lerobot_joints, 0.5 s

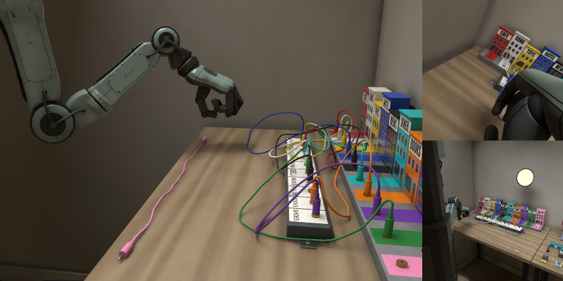R joints 8 1 128 -12 -87 26, 557 -83 80, 16 7 -98, 81 -58 9, 9, tips 22 37 128, 24 77 131, 8 52 90, -14 48 79. Torso joints 541. Base. Camera 12 -1022 330, 46 84 -28, 88 -48 -1
{"j1.pos": 7.7, "j2.pos": 0.6, "j3.pos": 128.0, "j4.pos": -11.8, "j5.pos": -87.2, "j6.pos": 26.3, "grip.pos": 8, "thumb_x.pos": 22.0, "thumb_y.pos": 36.5, "thumb_z.pos": 128.5, "index_x.pos": 23.5, "index_y.pos": 76.7, "index_z.pos": 130.9, "middle_x.pos": 8.2, "middle_y.pos": 52.3, "middle_z.pos": 89.6, "ring_x.pos": -13.6, "ring_y.pos": 48.0, "ring_z.pos": 79.3, "t1.pos": 541.0, "forward.pos": 0.0, "left.pos": 0.0, "turn_left.pos": 0.0}

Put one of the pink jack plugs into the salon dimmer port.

{"j1.pos": 11.6, "j2.pos": -12.8, "j3.pos": 128.4, "j4.pos": -0.2, "j5.pos": -71.2, "j6.pos": 34.5, "grip.pos": 8, "thumb_x.pos": 21.9, "thumb_y.pos": 36.7, "thumb_z.pos": 128.4, "index_x.pos": 23.5, "index_y.pos": 76.7, "index_z.pos": 130.8, "middle_x.pos": 8.2, "middle_y.pos": 52.3, "middle_z.pos": 89.8, "ring_x.pos": -13.6, "ring_y.pos": 48.0, "ring_z.pos": 78.6, "t1.pos": 541.1, "forward.pos": 0.0, "left.pos": 0.0, "turn_left.pos": 0.0}
